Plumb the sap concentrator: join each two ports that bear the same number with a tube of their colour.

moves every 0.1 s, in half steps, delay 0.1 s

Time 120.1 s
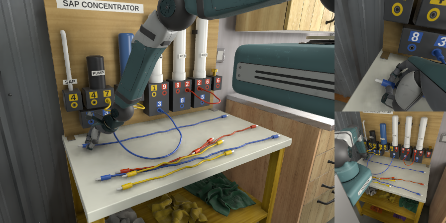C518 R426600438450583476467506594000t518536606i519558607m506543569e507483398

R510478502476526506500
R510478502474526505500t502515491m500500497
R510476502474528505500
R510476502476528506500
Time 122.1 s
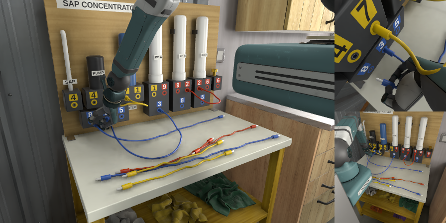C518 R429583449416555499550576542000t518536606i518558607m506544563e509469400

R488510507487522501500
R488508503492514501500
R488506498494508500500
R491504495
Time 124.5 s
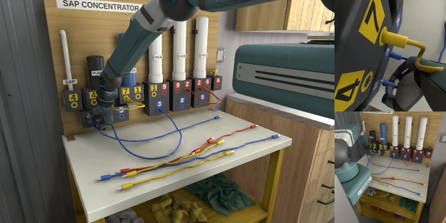C518 R424585456417555508555579528000t517536606i518558607m506544563e509479401

R491498495t503514492i503486492m500500501
R494500492t502507496i502493496m500500505
R500500485t501498500i500502500m500499509
R506500474t500496501i499505501m500499509
R511500465500494500500t499495501m500500506
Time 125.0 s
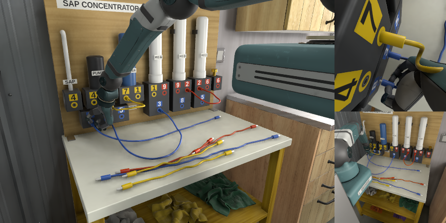C518 R425585454416554508554579528003t518534606i519560607m506543571e509476401

R513500464i499504500m500500503
R507500475t500498500i499503500
hold
Rt500501499m500500501
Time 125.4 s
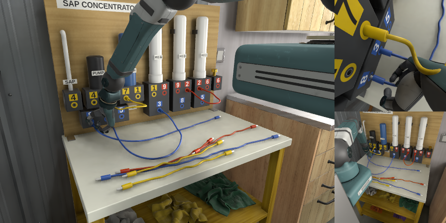C518 R427585450416554507554579529009t518530607i518564608m506543574e508472400

Rt500501500
Rt500505500i500496500
R498500496
R500500500i501495500
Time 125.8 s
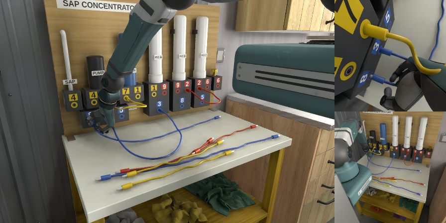C518 R427585450416555506554579529004t518534607i518562608m506543574e508472400

Ri501495500
R496500502i501495500
Rt500501500i500495500
R494500500t500502500i500495500
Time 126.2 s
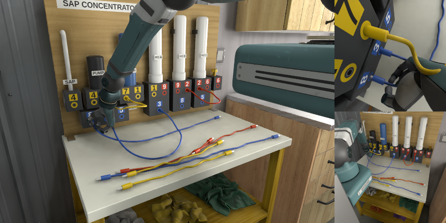C518 R427585450417555507554579529000t518536607i519557608m507543574e508473400

R493498503500500500500t500502500i500495500
R493498505t500503500i501495500
R491498508i501494499
R486498513t501504500i500499499
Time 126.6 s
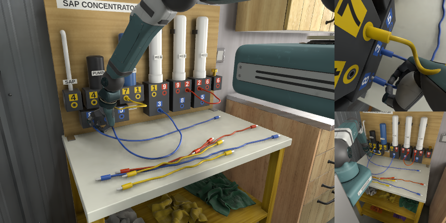C518 R427585452417555507554579529000t516537607i519554609m507543574e508474400

R485498515t502501499i501497498
R482496519501502502500t502505497i501493496m500500498
R481494521t502508495i502489494m500500497
R477490523t503510495i503488494
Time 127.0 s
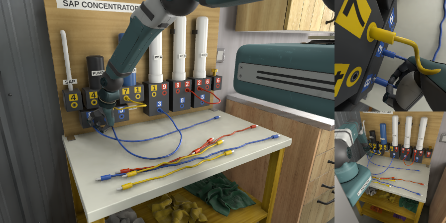C518 R427586453417556507555578528000t516538606i519555608m507543572e509477400

R478490525i502488494m500500497
Rm500500497
R482492514m500500497
R485494506m500500497
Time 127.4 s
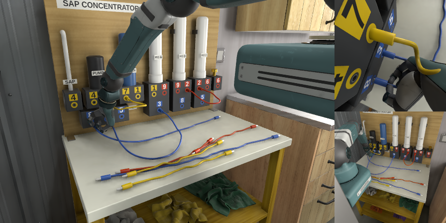C518 R427586453417556508555579528000t517538606i520554608m507543569e509476401

R487494501m500500497
R490494496m500500497
R490494496m500500497
R488496497500496500500m500500497
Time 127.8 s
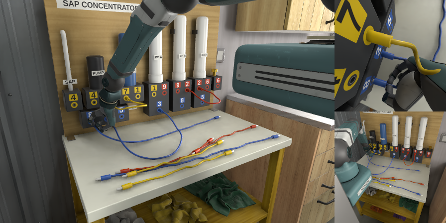C518 R427585453417555508554579528000t517538606i521553608m507543565e509474401

Rm500501498
R488498497m500501498
hold
Rm500501499
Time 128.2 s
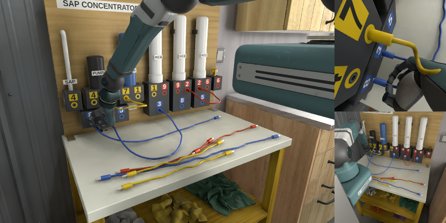C518 R427585452417555507555579529000t517538606i521553608m507544563e508475400

R492496497
R493494494
R493494499
R491496508501500502500
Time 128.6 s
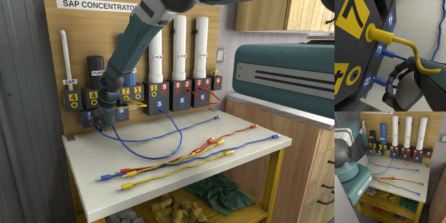C518 R427585452417555507554579529000t517538606i521553608m507545563e508474400

R485494517
R479492522
R474492526501502502500
R471490530
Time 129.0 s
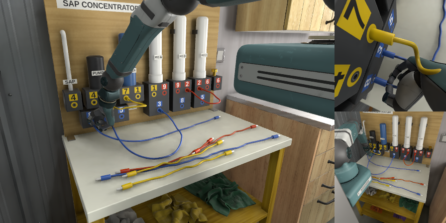C518 R426585453417555508555579528000t517538606i521553607m507545563e509477401

R475490528
R475490528
R478492520
R486494508502498504500
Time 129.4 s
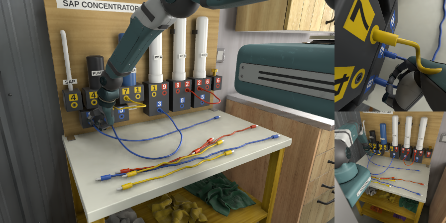C518 R426585453417555508555579528000t517537606i520553607m507545563e509477401

R493496499
R494496492501496502500
R493496490
R492498491
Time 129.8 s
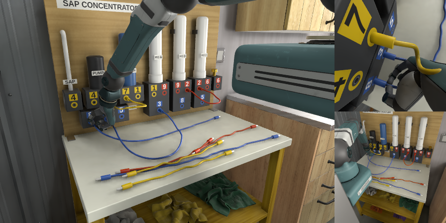C518 R427585453416554508554579529000t517537607i521553608m507545563e509474401

Rt502511494
R492498492
hold
R494498492500498500500t502509495i500491494m500500501
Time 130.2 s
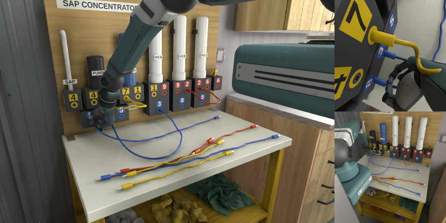C518 R426585453416554507554579529000t517537607i521553608m507545563e509474401

R497498493t501503497i499498496m500499505
R500496494t501496500i499507499m500501507
R508492492500500500500t501493501i498509500m500499509
R521488487t501492501i498509500m500499508
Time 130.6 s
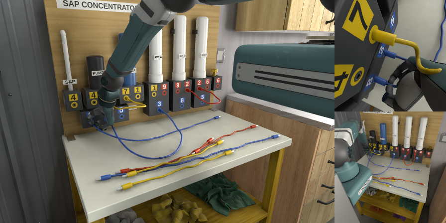C518 R428584452416554507554579529004t518533606i519560608m507544571e509473400

R536482476t500496500i498507500m500499504
R547484458t500499500m500500502
R553488434500496500500i499503500
R552492417500494500500
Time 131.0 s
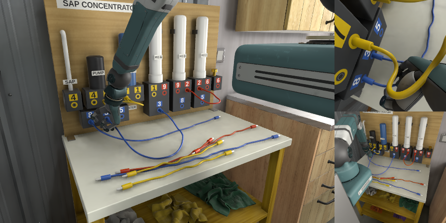C518 R438581442416554506553579530009t518531607i517566608m507544574e509460399

R551494411499492498500
R556494418499494498500i500498500
R567494428500496500500
R576496444504492498500i501497500
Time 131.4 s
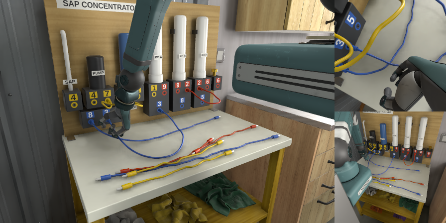C518 R452579425416554502552579533009t518531607i518565608m507544574e510449394

R581498466509482496500i500498500
R586500488515476494500
R590502503519472494500
R593502515523472492500
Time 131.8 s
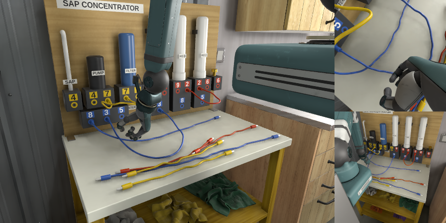C518 R471579423419558494547572551008t518531607i518563608m507544574e514443397

R597504524522474491500
R596504531523476488500
R595506534523478488500
R594506538522478486500
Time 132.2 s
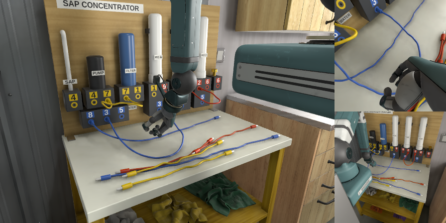C518 R489580428424564491542560568008t518531607i518563608m507544574e522443406

R593508541522480484500
R592508543522482484500
R592508543523482482500
R591506546522482480500
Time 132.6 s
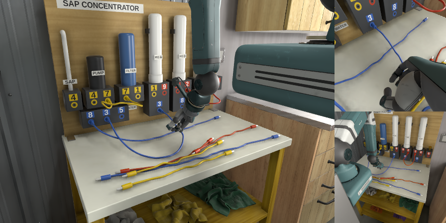C518 R511583438436576492536540584008t518531607i518563608m507544574e534445417

R589506547519484479500
R591508546518484477500
R591508546518484477500
R589508547518482475500
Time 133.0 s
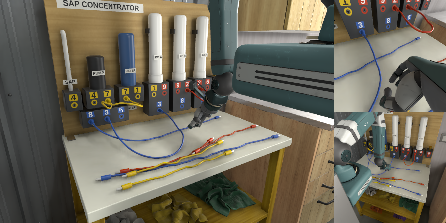C518 R528584447448585496532524592008t518531607i518563608m507544574e547446425

R588508549517482473500
R586508550516482471500
R585506553514482472500
R582506554514482470500
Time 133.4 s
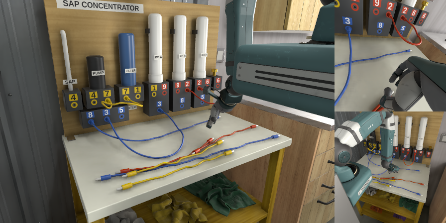C518 R549586460469595501520505598008t518531607i518563608m507544574e561447430

R578508556512480471500
R572508557512480471500
R568506558510480472500
R561506561507478471500
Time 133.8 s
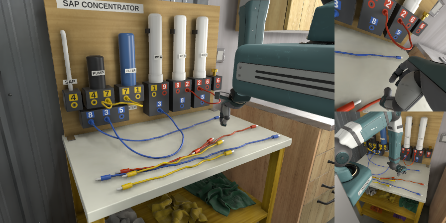C518 R564588472490599505505495600008t518531607i518563608m507544574e571450433

R553506564507478471500
R541504565508476473500
R528504566506476474500
R518502568506474474500
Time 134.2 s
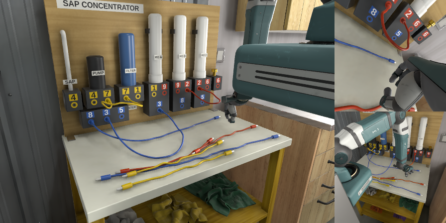C518 R572589485506599509488492599008t518531607i518563608m507544574e576453434

R509502568507474475500
R501502565505474476500
R495502565505474476500
R490502563505472476500
